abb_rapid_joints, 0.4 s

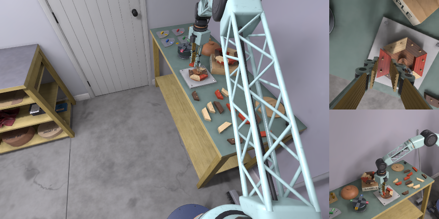R joints -5 66 53 0 62 58, 1068 84 105, -1 -1 -100, -80 -60 1, 29. Torso joints 222. Base. Camera 55 217 795, 62 6 -79, 9 -100 0
MoveAbsJ [-4.7,65.6,52.9,-0.4,62.1,57.9], vmax, fine, tool0;
g_MoveTo 29.1;
Set_torso [222.4];
Set_base [0.0,0.0,0.0];

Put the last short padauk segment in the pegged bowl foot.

MoveAbsJ [-4.6,66.2,53.8,-0.2,60.2,58.0], vmax, fine, tool0;
g_MoveTo 20.0;
Set_base [0.0,0.1,0.0];
